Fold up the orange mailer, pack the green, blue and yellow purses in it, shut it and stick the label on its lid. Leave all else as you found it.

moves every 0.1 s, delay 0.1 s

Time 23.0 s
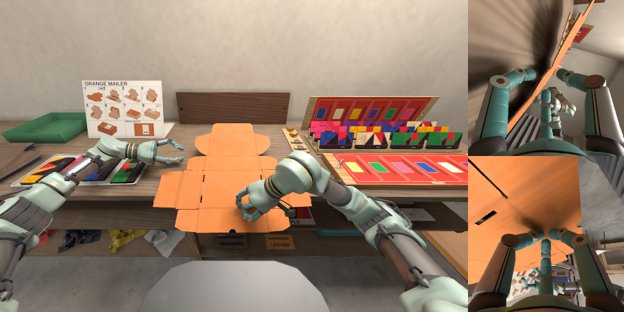C538 R508610325454587520426475438009t500488646i511506646m489506646e594595304 L444597377592531525504429571040t500528647i524486646m476486647e381579292 E500537

L502497498
hold
hold
hold
L506499499
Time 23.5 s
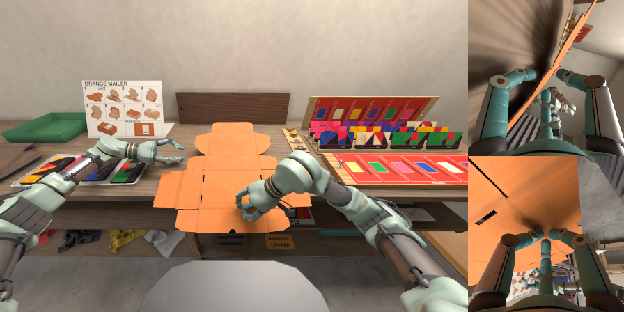C538 R508610325454587520426475438009t500487647i511506646m489506646e594595304 L444597377592531525504429571040t500528647i524486646m476486647e381579292 E500537

L512499499499502500500
Rt500496501 L526499499499504500500
L538499500499507500500
L547499500500509500500
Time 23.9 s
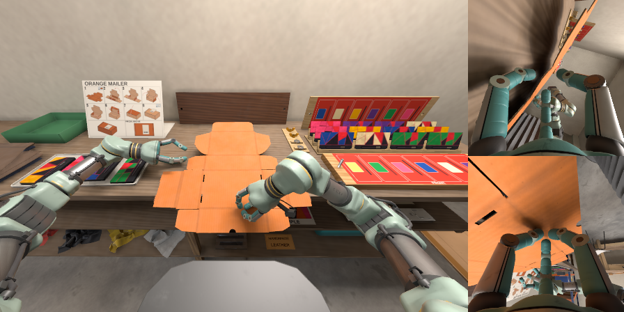C538 R508610325454587520426475438010t500487647i511506646m489506646e594595304 L449597377592531523506430571040t500528647i524486646m476486647e382579293 E500537

L550499500500510500500
L551499499500510500500
L549498499500510500500
L542498499501508500500
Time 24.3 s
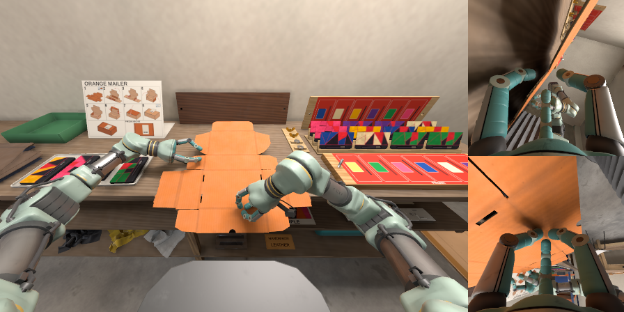C538 R508610325454587520426475438010t500486646i511506646m489506646e594595304 L464597377594530512514430570040t500528647i524486646m476486647e390580300 E500537

L532498499501506500500
R500495499t500498501 L519499499500504501500
R500489501 L509498499
R498480515500501500500
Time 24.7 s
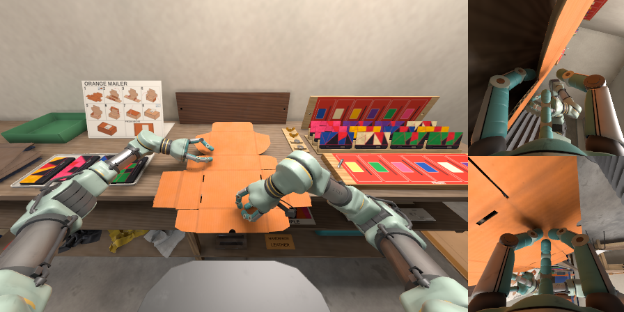C538 R508610325454587520426475438010t500486647i511506646m489506646e594595304 L474597377595531506519430569040t500528647i524486646m476486647e398580306 E500537

R495474531501503501500t500500501
R489476546502509504500t500502499
R484485552504514506500e484490512
R482498552504516507500t500502499e485497508
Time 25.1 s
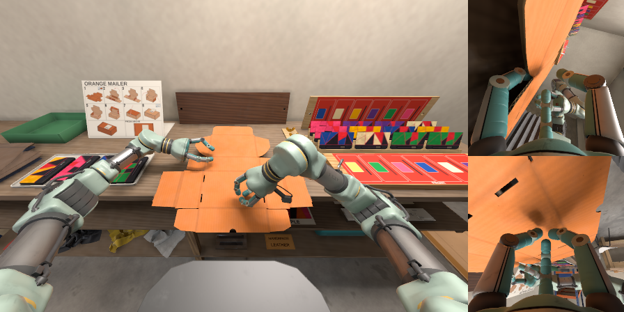C538 R506603335454585523423474442010t500486647i511506646m489506646e591590307 L475597377595531505519430569040t500528647i524485646m476486647e398579306 E500537

R483509548504514506500e489500505 Li500501501
R489520533503510505500e494509499
R495526517e498515494 L501498498502500499500
R499522505e500516493 L500498494510504498500
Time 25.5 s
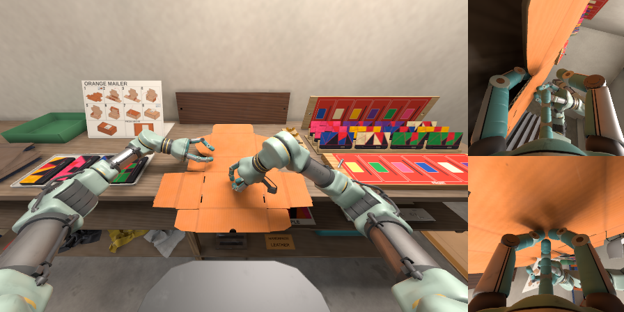C538 R501605350452581533417471453007t500491644i511507646m489506646e587589310 L475597377595531505519430569042t500528647i527484648m476486647e398579306 E500537

R500517500t500494503 L500496491519508496500i495503498
Rt500492504 L499495488526512494500i492506497
Rt500491505i505498502 L498495487529513494500i490508496
Rt500489506i506498503 L498495486530513493500i488509496
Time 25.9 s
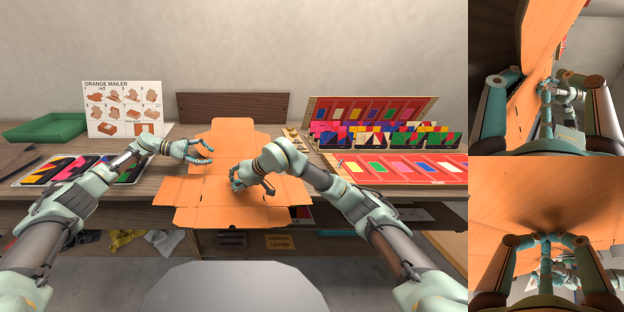C537 R501608351452580535417471453004t500493643i507508645m489506646e588592309 L474597375596526503521417551045t500528647i531481648m476486647e398581306 E500537

Rt500487506i507497503 L498494484531512494500i488509496
Rt500486507i508497503 L498492481531511494500i487509496
Rt500485507i509497503 L499490478532509495500i487509496
Rt500484508i510497504 L499490474532507495500i488508496
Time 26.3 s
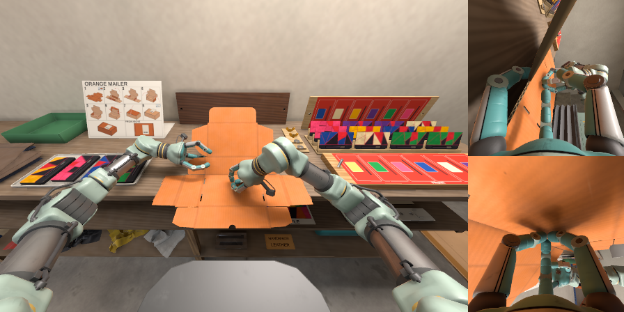C537 R500608351452580535417471453004t500493643i507508645m489506646e588592309 L473595370598520498520403517042t500528647i527484647m476486647e397585304 E500537

Rt500483508 L499492472532506495500i489508496
Rt500481508i511497504 L499496471532505494500
Rt500480508i512497504 L499500471533505494500
Rt500480508i513497504 L499503471533505495500
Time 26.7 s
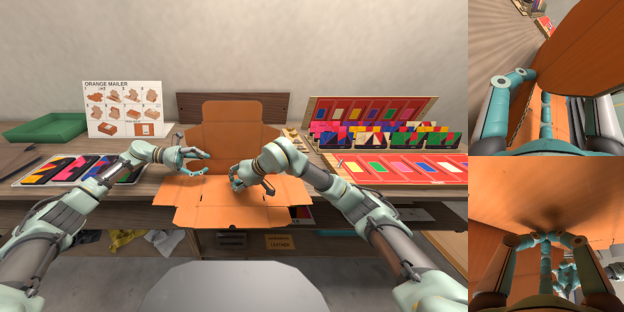C537 R500607351452580536417471453004t500492644i508506646m489506646e588592309 L473593362599515498514403480039t500528647i522486646m476486647e391589298 E500537

Rt500479508 L499505472531505495500
Rt500478508i514498504 L499505479522503497500i494506497
Rt500477508i514498504 L499503489510501499500i495505497
Rt500477508i515499504 L499500502494496502500i496504498
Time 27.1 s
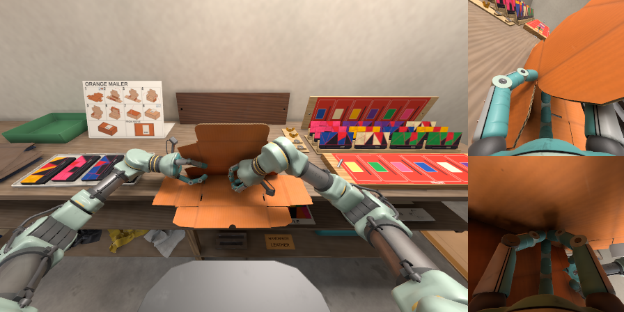C537 R500607351452580536417471453005t500491645i508505646m489506646e588592309 L473594354599511497508414450037t500528647i521489646m476486647e388595291 E500537

Rt500477508 L499498513481492505500i496503498
Rt500476508i516500505 L498497520472488508500i497502498
L497497523468486509500i497500499
Ri516501505 L496497523466485510500i498499500
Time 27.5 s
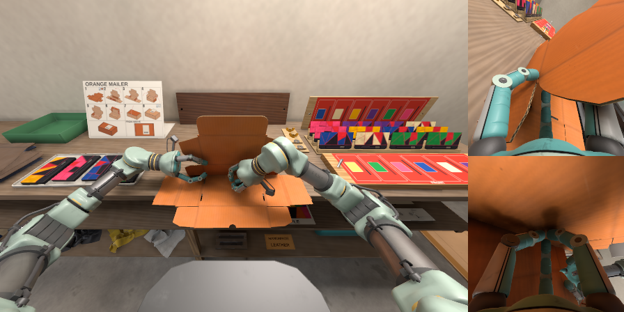C537 R500607351451580536417471453006t500490645i509505646m489506646e588592310 L472593357599516503516407467037t500528647i521491645m476486647e387593291 E500537

Ri517502505 L493499523466485509500i499498500
L483505523465487506500i499497500
L473511522465490502500i499497500
Ri518503505 L465517521464491500500i500497500
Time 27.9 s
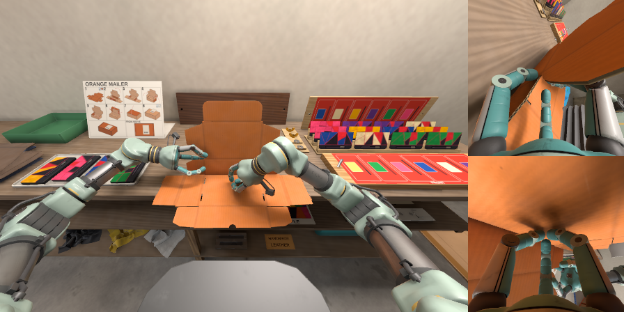C537 R500607351451580536417471453006t500489645i510505646m489506646e588592310 L469594365596527510526404508038t500528647i522489646m476486647e386586295 E500537

Rt500476507 L464517520466492499500i500497501
Ri518504505 L474512514476494499500
Ri518504506 L486506508487497500500i501499501
Li502500500
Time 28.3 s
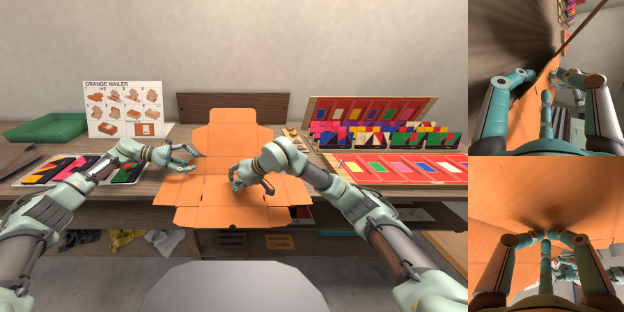C537 R500607351452580536417471453007t500489645i510505645m489506646e588592309 L458599371596529508523412542039t500528647i522485646m476486647e387583297 E500537

Ri518505506
L501499500500500500500
Ri519506507
Rt500477508 L503494493500498501500
Ri519507507 L505485482501493504500
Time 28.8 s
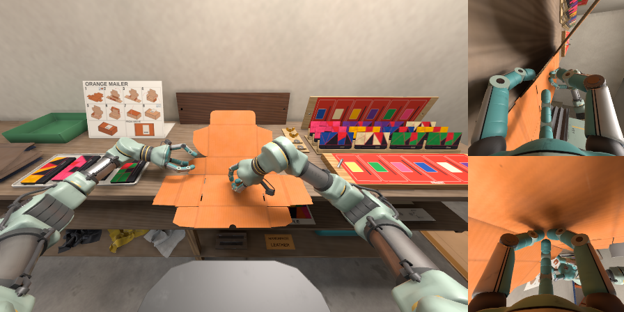C537 R500607351451580536417471453008t500488645i511505645m489506646e588592309 L457600371595529507523413544040t500528647i524485646m476486647e388583298 E500537

L510476471501488506500e464488468
Rt500478507i519507507 L519470466501485508500i499501500
Ri519508507 L531471468501484508500
L543475477501485507500
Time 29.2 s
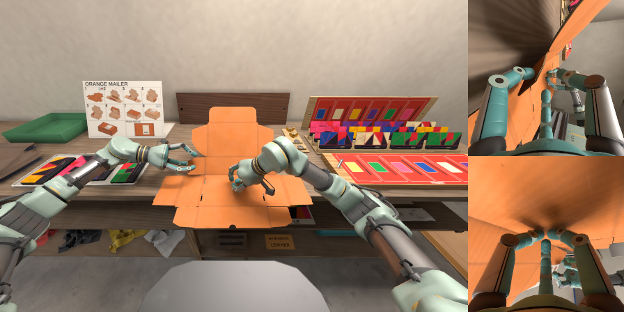C537 R500607351451580536417471453008t500488646i511505646m489506646e588592309 L460594365592535518523414546041t500528647i526485647m476486647e379580289 E500537

Rt500479507 L551483488501486506500
Ri519509507 L554494501500487505500i497502499
L552505511500489505500i496503499
Ri520510507 L545518520499490504500
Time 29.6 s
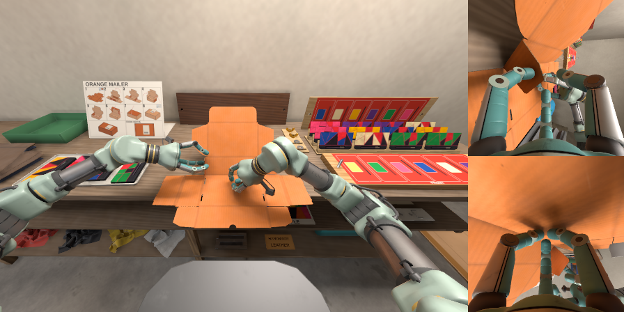C537 R500607352451580536417471453008t500488646i511505646m489506646e588592310 L474589360585542533523415548041t500528647i526485647m476486647e377573290 E500537

Rt500480506 L535524523499493503500
L521520518499495502500
Ri520510507 L510511509
Li501499501
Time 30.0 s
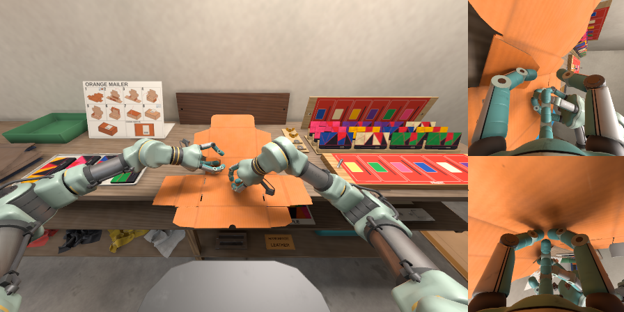C537 R500607352451580536417471453009t500488646i511505646m489506646e587592309 L486595366580545540522417551038t500528647i522488646m476486647e385573299 E500537

Rt500481506i520510507 L499497497
L492486488
L483475480i502498501
Rt500482507i520511508 L473470475
